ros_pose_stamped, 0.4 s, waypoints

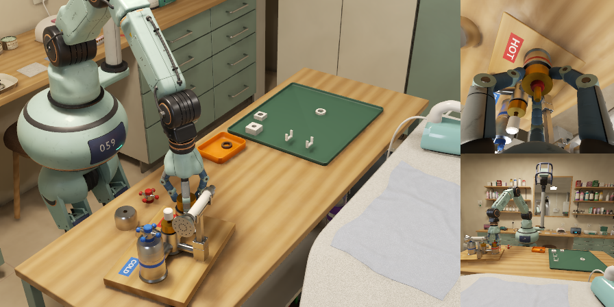R 533 -157 107, 0 0 -100, 98 21 0, 41, tips 0 -28 146, 25 15 146, -25 14 146. Base. Camera 1333 -1040 996, -51 67 -54, 81 59 -2
pose: {position: {x: 0.5333, y: -0.1573, z: 0.1068}, orientation: {x: -0.628, y: -0.779, z: 0.000, w: 0.001}}
gripper: {position: 0.0412}
thumb: {thumb_x: 0.0000, thumb_y: -0.0285, thumb_z: 0.1459}
index: {index_x: 0.0248, index_y: 0.0147, index_z: 0.1463}
middle: {middle_x: -0.0251, middle_y: 0.0136, middle_z: 0.1460}
base: {forward: 0.0000, left: 0.0000, turn_left: 0.000}

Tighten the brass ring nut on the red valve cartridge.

pose: {position: {x: 0.5335, y: -0.1573, z: 0.1081}, orientation: {x: -0.740, y: -0.673, z: 0.000, w: 0.001}}
gripper: {position: 0.0262}
thumb: {thumb_x: 0.0000, thumb_y: -0.0085, thumb_z: 0.1376}
index: {index_x: -0.0025, index_y: -0.0015, index_z: 0.1310}
middle: {middle_x: 0.0014, middle_y: -0.0001, middle_z: 0.1320}
